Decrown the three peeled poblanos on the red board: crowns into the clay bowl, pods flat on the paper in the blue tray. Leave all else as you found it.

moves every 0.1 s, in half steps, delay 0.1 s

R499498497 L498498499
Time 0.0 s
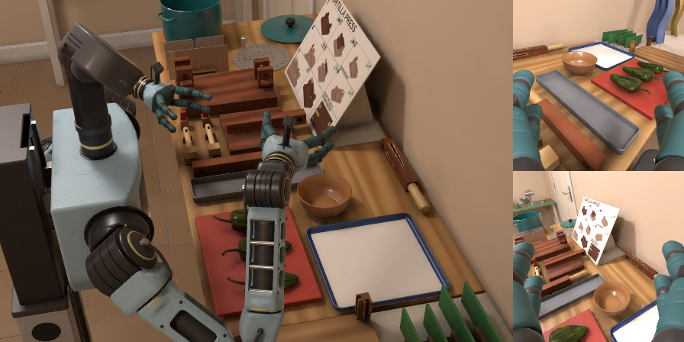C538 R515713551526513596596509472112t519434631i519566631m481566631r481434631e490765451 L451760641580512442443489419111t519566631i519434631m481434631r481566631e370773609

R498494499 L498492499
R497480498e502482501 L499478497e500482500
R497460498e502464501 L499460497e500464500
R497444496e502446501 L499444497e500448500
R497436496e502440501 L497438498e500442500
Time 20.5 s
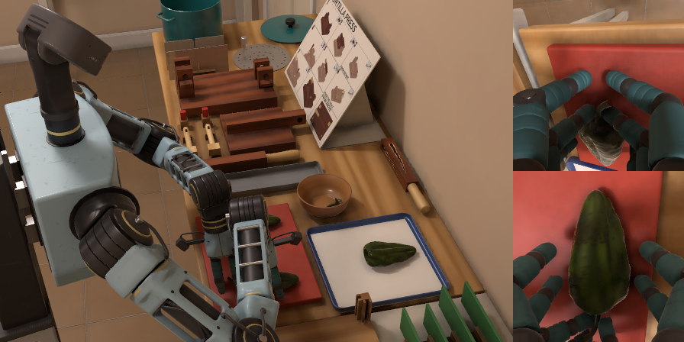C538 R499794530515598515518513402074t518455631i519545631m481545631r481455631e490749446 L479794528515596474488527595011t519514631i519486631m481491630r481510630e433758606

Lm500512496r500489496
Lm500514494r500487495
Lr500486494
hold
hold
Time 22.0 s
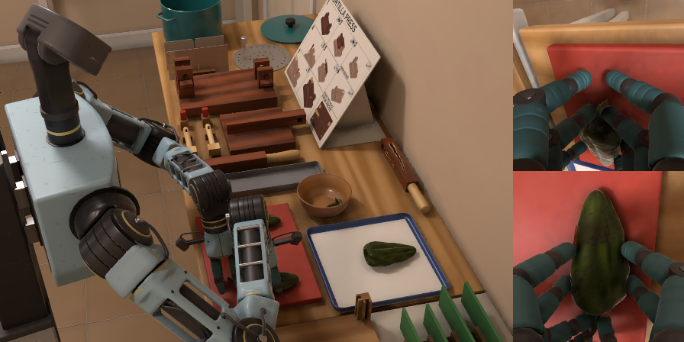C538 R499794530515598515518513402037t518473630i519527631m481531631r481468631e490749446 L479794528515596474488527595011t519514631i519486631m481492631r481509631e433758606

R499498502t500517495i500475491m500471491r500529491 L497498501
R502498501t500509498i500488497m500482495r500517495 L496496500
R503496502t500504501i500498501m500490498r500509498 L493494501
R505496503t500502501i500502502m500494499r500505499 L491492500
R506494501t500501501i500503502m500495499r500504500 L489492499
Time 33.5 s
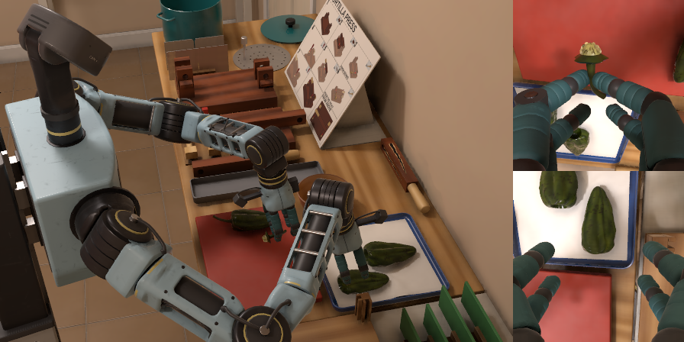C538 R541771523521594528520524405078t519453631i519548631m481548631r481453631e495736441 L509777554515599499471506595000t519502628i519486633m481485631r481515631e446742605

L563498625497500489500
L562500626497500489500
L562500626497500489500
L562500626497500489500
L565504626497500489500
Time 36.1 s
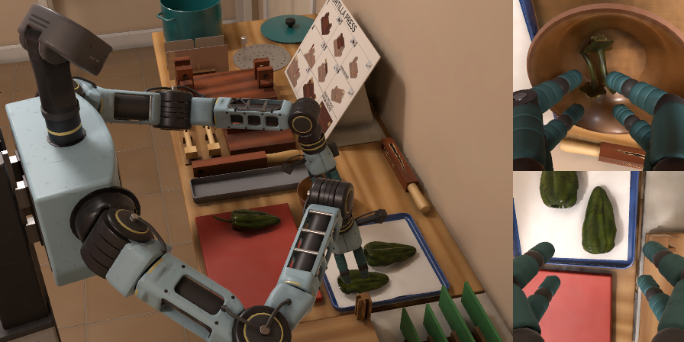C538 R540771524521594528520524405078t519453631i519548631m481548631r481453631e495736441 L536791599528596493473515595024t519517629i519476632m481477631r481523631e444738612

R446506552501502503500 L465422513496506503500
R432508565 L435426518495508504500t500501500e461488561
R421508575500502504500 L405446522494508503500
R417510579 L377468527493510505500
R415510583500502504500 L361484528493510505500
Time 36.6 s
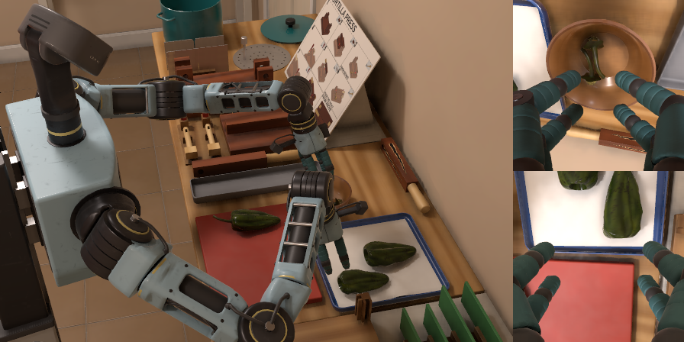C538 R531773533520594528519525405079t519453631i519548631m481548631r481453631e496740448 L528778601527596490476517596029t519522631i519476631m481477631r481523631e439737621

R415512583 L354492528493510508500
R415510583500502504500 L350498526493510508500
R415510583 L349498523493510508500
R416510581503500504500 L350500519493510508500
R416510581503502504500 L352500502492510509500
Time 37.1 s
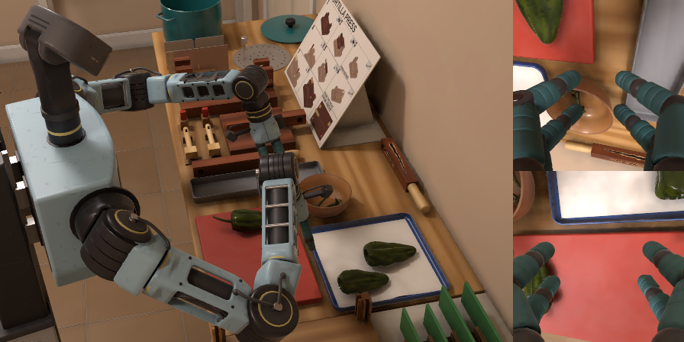C538 R514775550518594527517524405079t519453631i519548631m481548631r481453631e498745462 L501776606524596485481520596030t519523631i519476631m481477631r481523631e416740636

R416512581503502504500 L356502479492512509500
R416512581500502504500 L371504444491512509500
R417512579 L390508413491512509500
R420510574501500503500 L417510390491512509500
R428508567503500504500 L441510380493512508500
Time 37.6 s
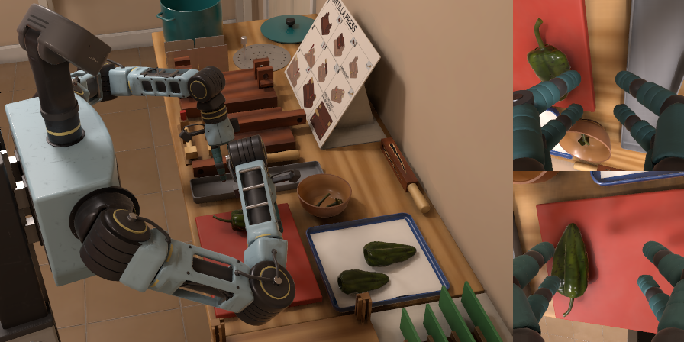C538 R498778566516595527515525404078t519453631i519548631m481548631r481453631e496748479 L474776601519596479487524596030t519523631i519476631m481477631r481523631e395737643

R442506555 L462508392494510506500
R457504540e479508546 L475506413495506504500
R473502524502502501500 L486504444
hold
hold
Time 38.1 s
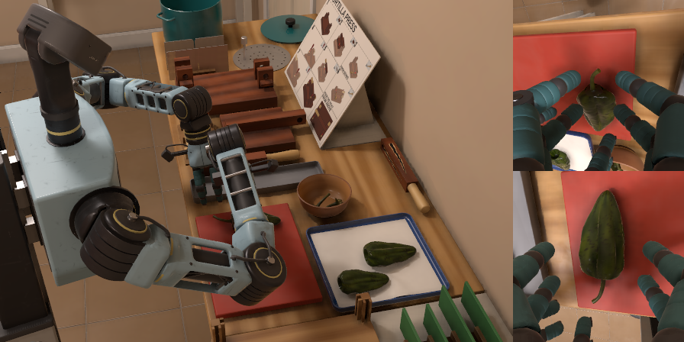C538 R487779577515595528514526404079t519453631i519548631m481548631r481453631e493749490 L466778583515596475491527596030t519523631i519476631m481477631r481523631e398742640

hold
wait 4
R498498495 L500498496
hold
hold
hold
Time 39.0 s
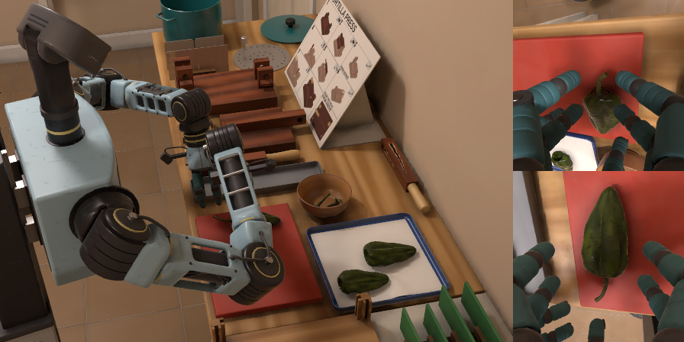C538 R486779578515595528514526404079t519453631i519548631m481548631r481453631e492750491 L466778581514595474491527596030t519523631i519476631m481477631r481523631e399742640

hold
R500506500496500500500t500501500i500499500m500498500r500501500 L500510496500502500500t500498500i500503499m500504499r500496499
R502516501491502500500 L502522492t500493498i500512497m500512497r500488497
R502530505482506499500 L504538489500504500500t500498500i500505499m500505499r500495499
R505542507478510499500i500499500e494484540 L506550485500506500500t500492498i500512497m500512497r500488497
R506552510479508500500e498482536 L505556482t500503502i500496502m500495502r500505502
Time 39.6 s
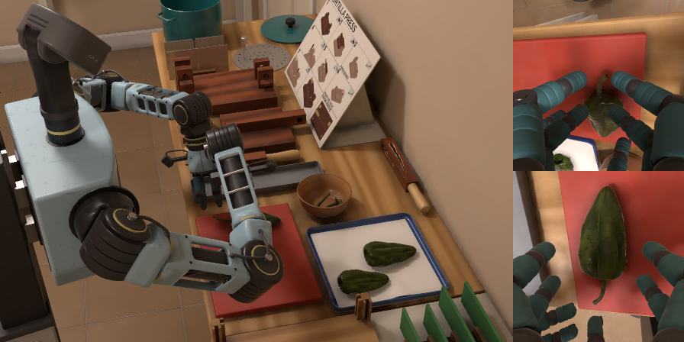C538 R486781578515596524513522403077t519454631i519547631m481547631r481453631e492749493 L467781580514595474492528596018t519518630i519483629m481484630r481516630e399743639

R509558509487506499500e499488522 L505556482t500503501m500494502r500506502
R508556507 L504548484
R508546502 L502536488
R504530500500500500500 L501522489i500498500
L501510494
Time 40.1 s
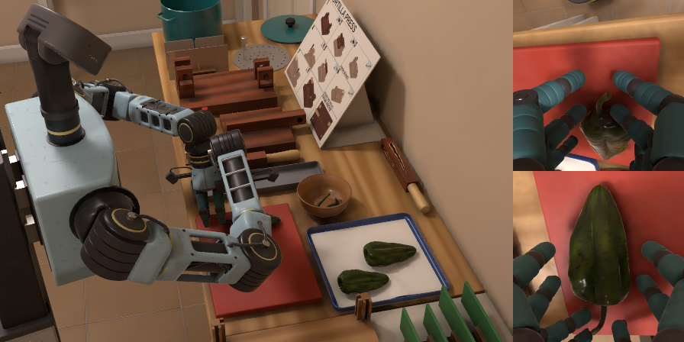C538 R488792580516598514509512401077t519454631i519547631m481546631r481453631e491748497 L468791578513595473495528596024t519521631i519480631m481480631r481520631e400748637

hold
hold
hold
Lt500493500i500507500m500508500r500492500
Lm500509499r500491499
Lm500510499r500490499
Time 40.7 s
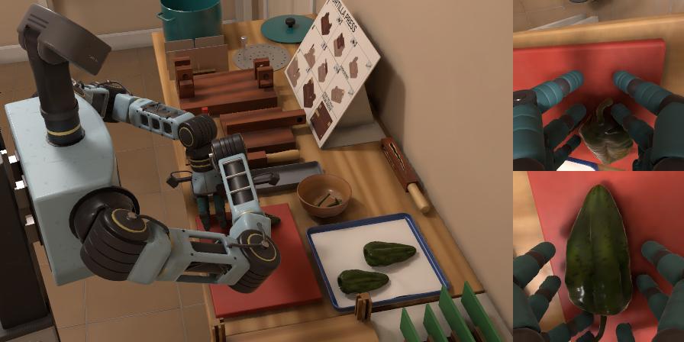C538 R488794580516598513509512401077t519454631i519547631m481546631r481453631e491748497 L468793577513595473495528596023t519519631i519480631m481480631r481520631e400748637

Lm500510498r500490498
Lm500509498r500491498
Lr500492498
Lm500510497r500489497
Lm500511496r500488496
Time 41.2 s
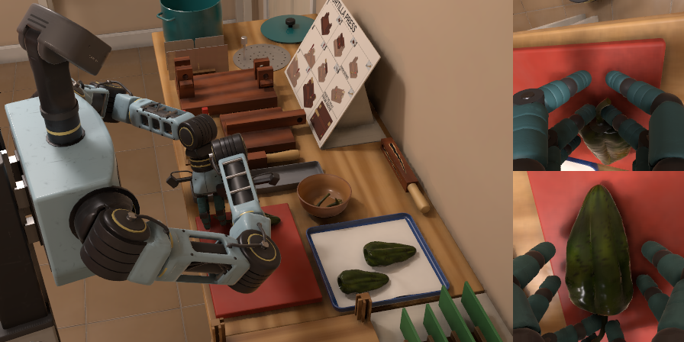C538 R488794580516598513509512401077t519454631i519547631m481546631r481453631e491748497 L468793577513595473495528596011t519514631i519486631m481491631r481509631e400748637

Lm500513495r500487494
Lm500514493r500486493
hold
hold
Rt500512500i500487500m500488500r500512500
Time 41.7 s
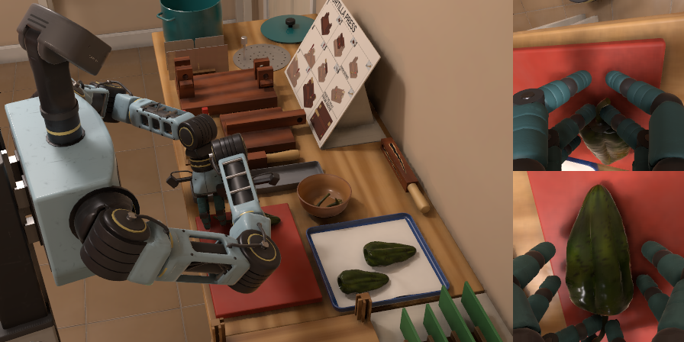C538 R488794580516598513509512401077t519454631i519547631m481546631r481453631e491748497 L468793577513595473495528596011t519514631i519486631m481491631r481508631e400748637

hold
Rt500512500i500488500m500489500r500512500
Rt500501500i500498500m500497500r500503500
Rt500507499i500489498m500488498r500513498
Rt500505500i500495500m500495500r500505500
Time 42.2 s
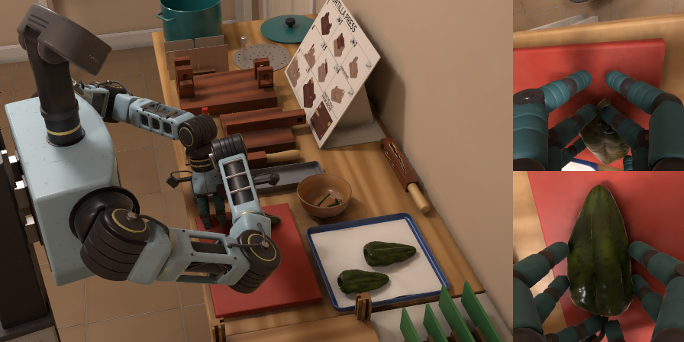C538 R488794580516598513509512401053t519466631i519535631m481537631r481463631e491748497 L468793577513595473495528596011t519514631i519486631m481491631r481508631e400748637

Ri500495500m500495500r500505500
Rt500501500m500497500
Rt500512497i500480496m500480496r500521496
Rt500521493i500466488m500465488r500535489
Rt500525491i500462484m500461484r500540484
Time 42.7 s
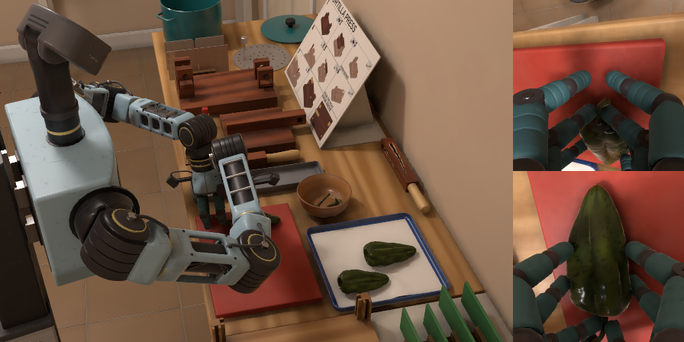C538 R488794580516598514509512401042t519472630i519530631m481532631r481466631e491748497 L468793577513595473495528596011t519514631i519486631m481491631r481508631e400748637

Rt500516495i500474489m500472489r500530489
R498498499t500507500i500488497m500486496r500517495 L499498497
R501498498t500502502i500496501m500494500r500509499 L497496498
R503496499t500501502i500499501m500497501r500506499 L495494497
R505496498t500500501i500498500m500497500r500506499 L492494498
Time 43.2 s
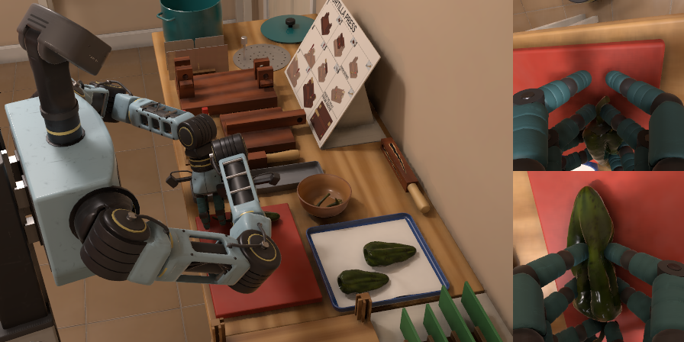C538 R489794580516598514509512401013t519485628i519514628m481517628r481479630e491748497 L468793577513595473495528596011t519514631i519486631m481491631r481508631e399748637

R507496499i500498500m500496500r500506499 L490494497
R510496499t500501500i500498500m500497500r500506499 L489492496
R514492499501502498500t500500501i500498500m500497500r500506499 L488488498
R522482498504502497500r500506499 L487480502500500500500
R530470500506502497500t500499500i500497499m500496499r500506499 L489470508499498497500
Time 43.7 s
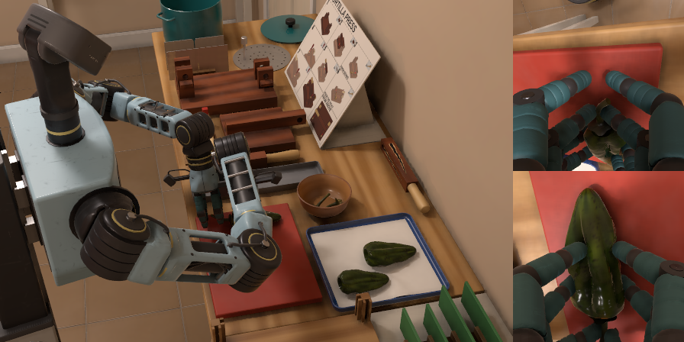C538 R490793580516598514509512401022t519482630i519521631m481523631r481474632e491747497 L466791577513595473495528596011t519514631i519486631m481491631r481508631e399748637

R538454501510502494500 L490458513497498496500
R543450501510502494500i500497499m500496499 L489454515497498496500
R539452499510500494500 L489456515497500496500
R531464499507500495500r500508498 L491468511499500497500
L495480504
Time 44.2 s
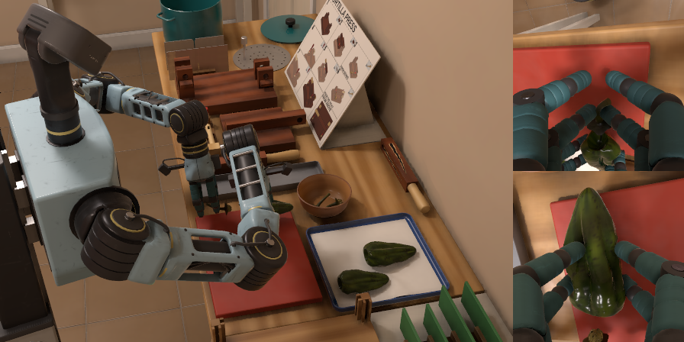C538 R496786581519597518508517402026t519480631i519523632m481525632r481471632e494744495 L465785579515595472494529596011t519514631i519486631m481491631r481508631e395744640

Rm500495499
Ri500496499
Rr500508499
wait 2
R507496495 L515496502500498500500
R519492490499496497500 L533494507503496499500
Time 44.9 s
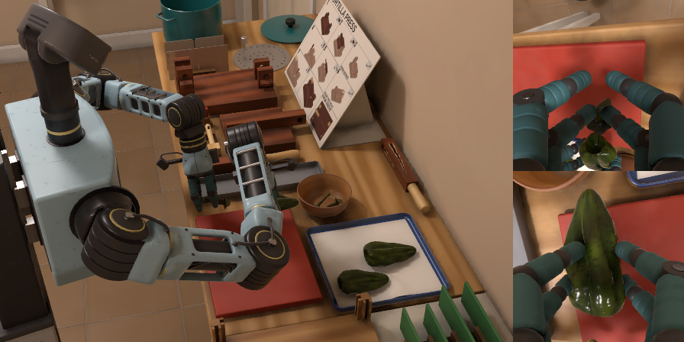C538 R500783581520596520509519402026t519480631i519523632m481526632r481470632e495743494 L464782580516595472494529596011t519514631i519486631m481491631r481508631e395742641

R538490482500494496500 L564490513503492499500
R555488476500492496500 L590486519505490498500
R571486467499490493500 L612484521505488498500
R583484462499488493500 L624482524505488498500
R590486459498488492500 L629484527505486498500
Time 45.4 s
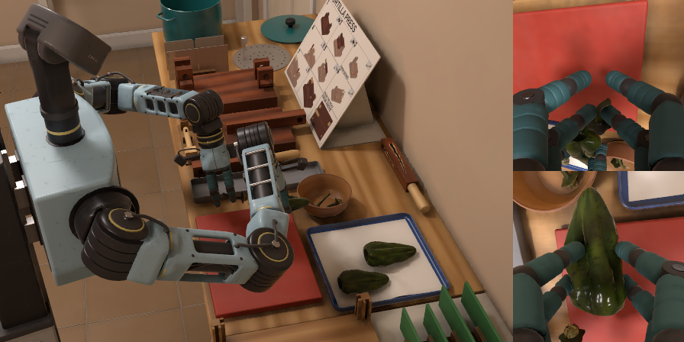C538 R507782578522595521513519403026t519480631i519523632m481526632r481469632e497741491 L477780584517595475490527596011t519514631i519486631m481491631r481508631e404744638

R593492456498488495500 L631486528506486497500
R596498455497492498500 L632488530506486497500
R596504455495494502500 L631492532507486495500
R595510457 L631494532508486498500
R589520460494498503500 L631500532508486498500
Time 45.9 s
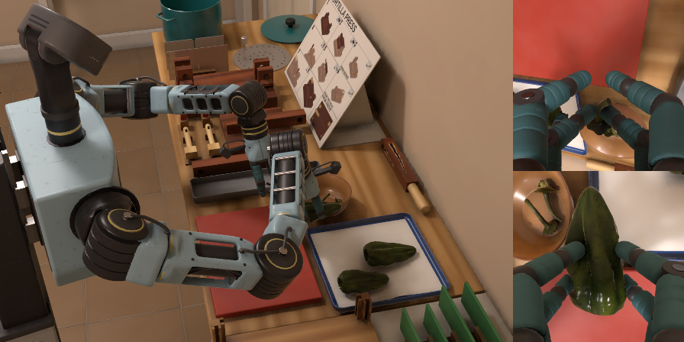C538 R524780571523595521520517403026t519480631i519523632m481526632r481469632e501738484 L500778589519596479483525595011t519514631i519486631m481491631r481508631e423743630

R575536469494498503500 L631508532508486498500
R557550479494498503500 L623520530507486495500
R535556487 L600544522507486495500
R516554495497500501500 L571564512507488495500
R505546498 L542570503
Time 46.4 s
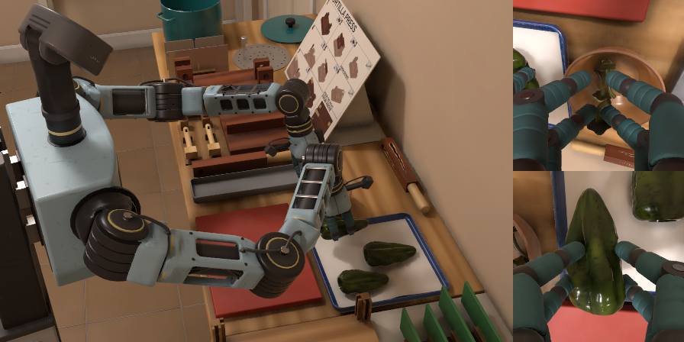C538 R540788565519597517522513403026t519480631i519523632m481526632r481469632e501737484 L528781596521597485473521594011t519514631i519486631m481491631r481508631e441737618

R500538500 L522562498505494496500
R498526499 L510540499
hold
hold
L498502499
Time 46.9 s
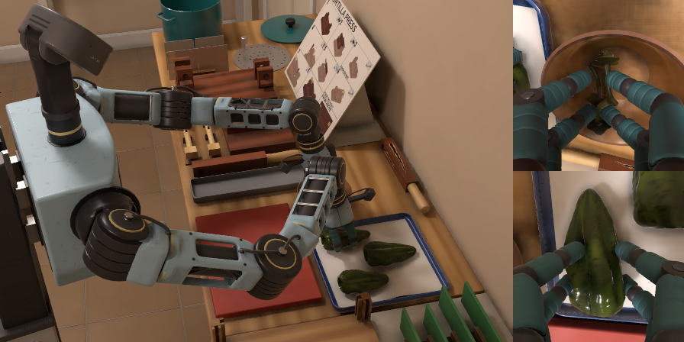C538 R541795564519597516521512403026t519480631i519523632m481526632r481469632e500739485 L534791596523597488470519593011t519514631i519486631m481491631r481508631e444739612

hold
hold
hold
hold
R496498500 L496498500
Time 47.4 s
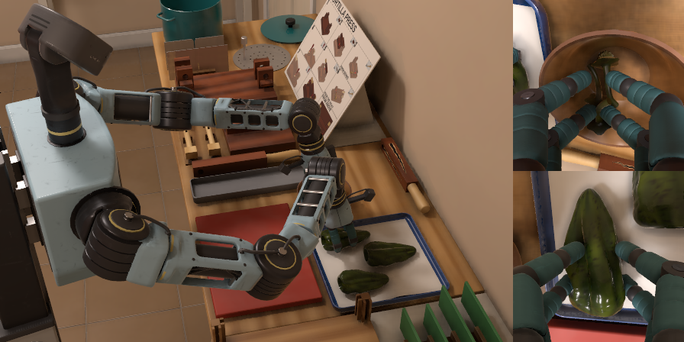C538 R541796564520597516521512403026t519480631i519523632m481526632r481469632e500739485 L534792596523596488470519593011t519514631i519486631m481491631r481508631e444739611

hold
R497498501
R497498501
hold
hold
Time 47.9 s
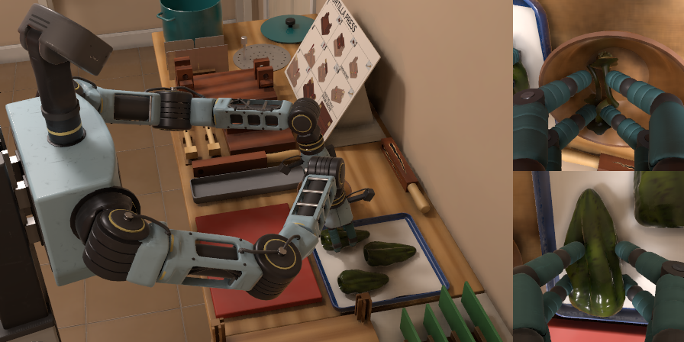C538 R541795565520597516521512403026t519480631i519523632m481526632r481469632e500739485 L534792596523596488470519593011t519514631i519486631m481491631r481508631e444739612

hold
Rt500498501i500499500m500498500r500506499 Lm500502499r500498499
R498500499t500486502i500510501m500509501r500496500 L497500501m500501500r500500499
Rt500474501i500523500m500520500r500484499 L498498499t500502500i500498500m500498500r500502500
Rt500473500i500525499m500522499r500482499 L496494500t500505500i500495500m500496500r500503500
Rt500482498i500519498m500518498r500484498 L493480501500502500500t500511500i500489500m500486500r500514500
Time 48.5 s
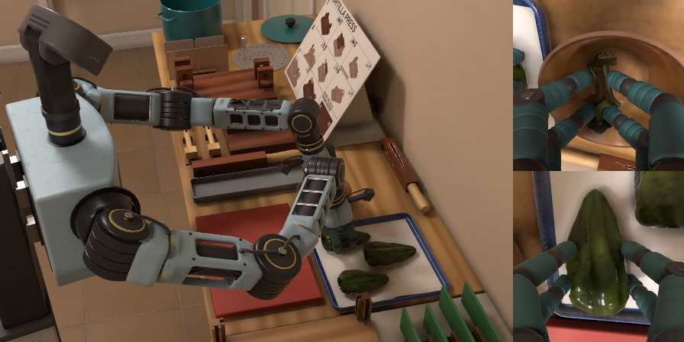C538 R541796565520597516521512403048t519467633i519532633m481534633r481464633e500739485 L534792597523596488470519593012t519514631i519486631m481490631r481510631e444739612

Rt500492499m500509499r500492499 L489464503498502499500t500521500i500479500m500475500r500525500
Ri500504499 L484442505497504498500t500519500i500481500m500476500r500524500e493482526
L473424508497504498500
R498496499 L454414509497506498500i500493500
R497492498 L433414509495508497500
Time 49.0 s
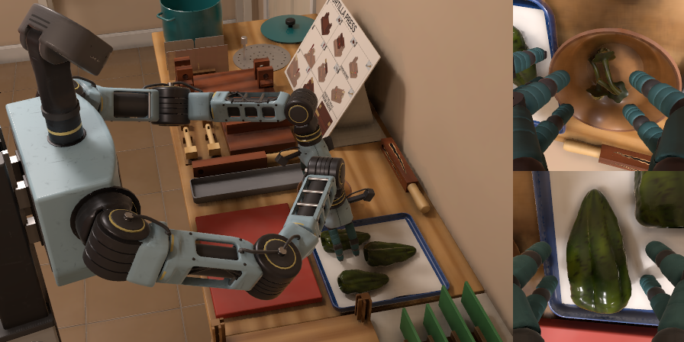C538 R541796565520597516521512403085t519450631i519550631m481551631r481450631e500739485 L532785597524596487471520594055t519536631i519465631m481465631r481535631e442737616

R493480496e499502497 L410420509495508497500
R491464492503500499500 L394426509495508497500
R486444488504500497500 L385432509495508497500
R484428484 L388438508494508499500
R483418477505502496500 L406450505496508500500
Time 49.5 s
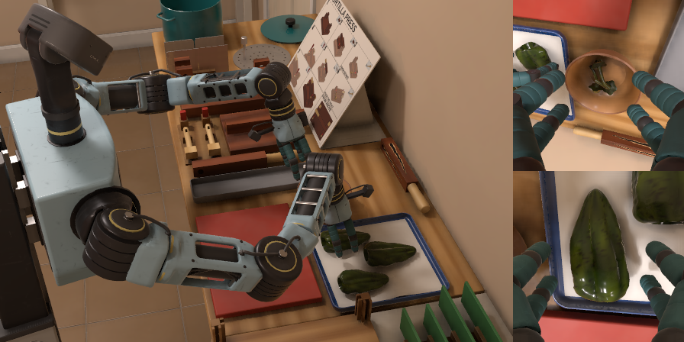C538 R540791564520596517521513403085t519450631i519550631m481551631r481450631e500739483 L516769599527595483476524594059t519538631i519462631m481462631r481538631e430738629

R484412468 L427462503
R483406452505502496500 L454478500
R482400437505502496500
R484396427505502496500 L489496499499502502500
R485402425505502496500
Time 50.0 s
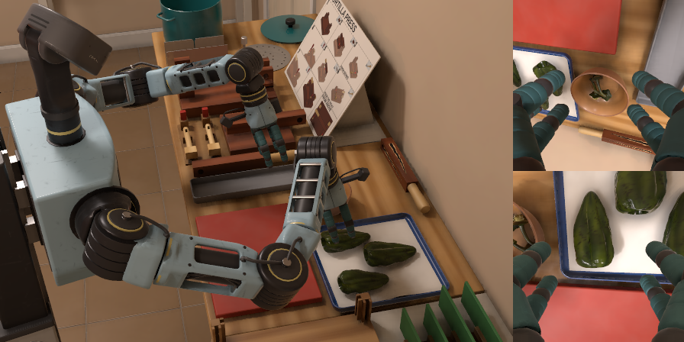C538 R537774558523595520521516403085t519450631i519550631m481551631r481450631e503735474 L502762600527594481479525595059t519538631i519462631m481462631r481538631e420737635

R488418436502500497500
R489438450502500497500 L498498499
R492460470
hold
hold
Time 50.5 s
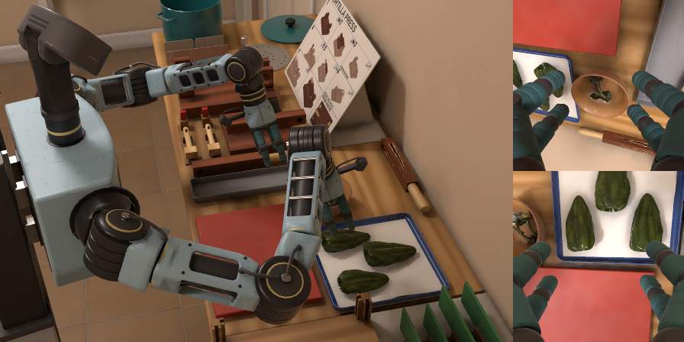C538 R535759547527594523521517404085t519450631i519550631m481551631r481450631e504730462 L502762600526594480480526595059t519538631i519462631m481462631r481538631e420737635

R499498497
hold
hold
hold
hold
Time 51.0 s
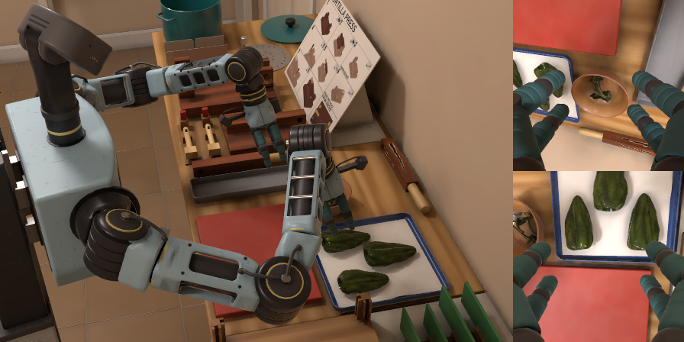C538 R535758545526594523521517404085t519450631i519550631m481551631r481450631e504730462 L502762600526594480480526595059t519538631i519462631m481462631r481538631e420737635

hold
hold
hold
hold
hold
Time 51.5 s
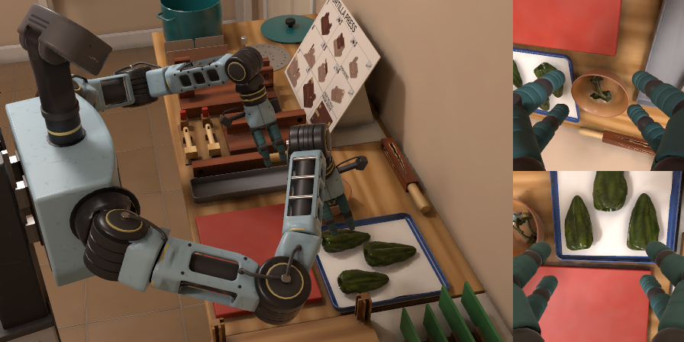C538 R535758545526594523521517404085t519450631i519550631m481551631r481450631e504730462 L502762600526594480480526595059t519538631i519462631m481462631r481538631e420737635

done
